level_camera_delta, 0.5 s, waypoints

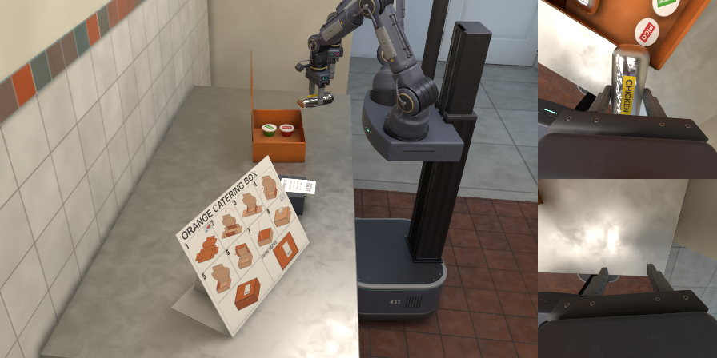R 285 885 2190, 0 100 0, -1 0 100, 70. L 201 884 1922, 0 100 -1, -43 1 90, 56. Base. Camera 1046, 1 55 83, 100 -2 0

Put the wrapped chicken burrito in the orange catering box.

R500500500 L353549407500549500498
